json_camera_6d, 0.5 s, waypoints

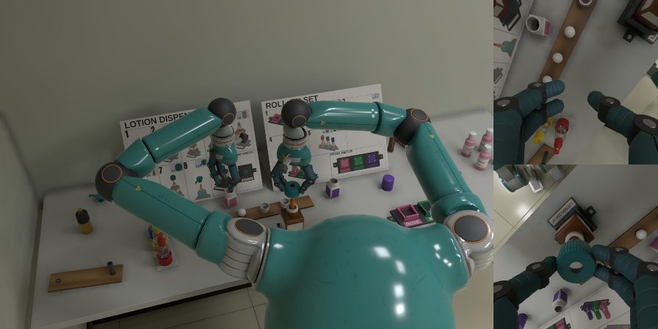R 125 60 1268, 3 78 63, -91 -24 33, 33, tips 0 -26 145, 12 24 146, -12 24 146. L -59 48 1295, 1 75 66, 65 50 -57, 25, tips 0 22 146, 12 -20 147, -12 -20 147. Base. Camera 1058, -3 -78 -63
{"right": {"position": [0.125, 0.060, 1.268], "rotation": [-0.408, 0.585, -0.701, -0.913, -0.239, 0.332], "gripper": 0.033, "thumb": [0.000, -0.026, 0.145], "index": [0.012, 0.024, 0.146], "middle": [-0.012, 0.024, 0.146]}, "left": {"position": [-0.059, 0.048, 1.295], "rotation": [0.756, -0.441, 0.484, 0.655, 0.496, -0.570], "gripper": 0.025, "thumb": [0.000, 0.022, 0.146], "index": [0.012, -0.020, 0.147], "middle": [-0.012, -0.020, 0.147]}, "base": [0.000, 0.000, 0.000]}

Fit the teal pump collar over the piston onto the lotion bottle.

{"right": {"position": [0.129, 0.088, 1.291], "rotation": [-0.410, 0.583, -0.701, -0.912, -0.240, 0.333], "gripper": 0.019, "thumb": [0.000, -0.014, 0.142], "index": [0.012, 0.015, 0.144], "middle": [-0.012, 0.014, 0.143]}, "left": {"position": [-0.059, 0.048, 1.295], "rotation": [0.756, -0.441, 0.484, 0.655, 0.496, -0.570], "gripper": 0.025, "thumb": [0.000, 0.022, 0.146], "index": [0.012, -0.020, 0.147], "middle": [-0.012, -0.020, 0.147]}, "base": [0.000, 0.000, 0.000]}
